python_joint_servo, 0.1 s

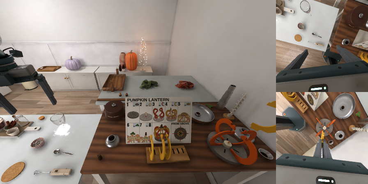R joints 136 77 -109 103 -73 112 -18, 455 -530 370, -1 1 -100, 73 -69 -1, 5. L joints 136 78 -108 117 111 -110 69, 419 472 352, 0 0 -100, 48 -88 0, 128. Torso joints 742. Base. Camera 142 6 636, 82 6 -56, 8 -100 0
right.servo_j([2.368, 1.340, -1.898, 1.803, -1.272, 1.963, -0.316])
right.gripper.move(0.005)
left.servo_j([2.374, 1.366, -1.883, 2.038, 1.933, -1.919, 1.212])
left.gripper.move(0.128)
torso.move(0.742)
base.move(0.000, 0.000, 0.000)

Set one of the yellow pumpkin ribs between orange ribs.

right.servo_j([2.250, 1.438, -1.960, 1.846, -1.405, 1.824, -0.453])
right.gripper.move(0.000)
left.servo_j([2.374, 1.365, -1.884, 2.038, 1.932, -1.919, 1.212])
